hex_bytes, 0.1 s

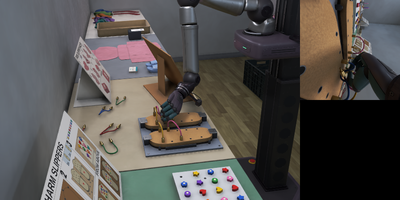R 15 636 1187, -81 57 -12, 10 -7 -99, 0, tips 16 35 105, 18 56 108, 7 46 62, -10 43 56, -22 42 51. Base. Camera 689, -2 42 91, 100 4 0

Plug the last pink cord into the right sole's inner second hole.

8117FD80C7F97F07FFFFF8078147F28067F17EC800800800800800800800800800800800800
